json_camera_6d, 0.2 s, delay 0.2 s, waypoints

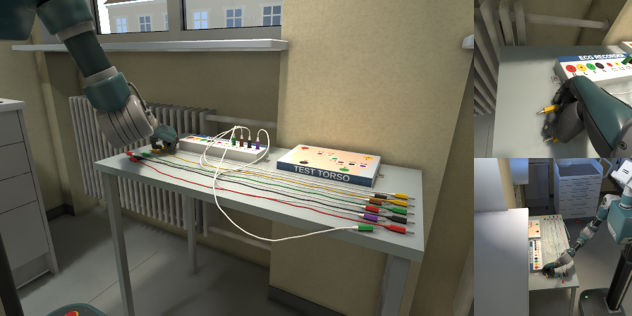R -275 -34 1133, -18 73 66, 91 -14 39, 10, tips 17 29 106, 18 65 107, 6 44 74, -10 40 66, -21 39 60. Base. Camera 338, 1 -95 -32
{"arm": {"position": [-0.275, -0.034, 1.133], "rotation": [-0.375, -0.673, 0.637, 0.910, -0.135, 0.393], "gripper": 0.010, "thumb": [0.017, 0.029, 0.106], "index": [0.018, 0.065, 0.107], "middle": [0.006, 0.044, 0.074], "ring": [-0.010, 0.040, 0.066], "little": [-0.021, 0.039, 0.060]}, "base": [0.000, 0.000, 0.000]}

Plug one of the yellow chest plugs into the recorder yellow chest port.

{"arm": {"position": [-0.274, -0.029, 1.136], "rotation": [-0.371, -0.677, 0.636, 0.912, -0.136, 0.387], "gripper": 0.011, "thumb": [0.018, 0.029, 0.106], "index": [0.018, 0.065, 0.107], "middle": [0.006, 0.044, 0.074], "ring": [-0.010, 0.040, 0.066], "little": [-0.021, 0.039, 0.060]}, "base": [0.000, 0.000, -0.001]}
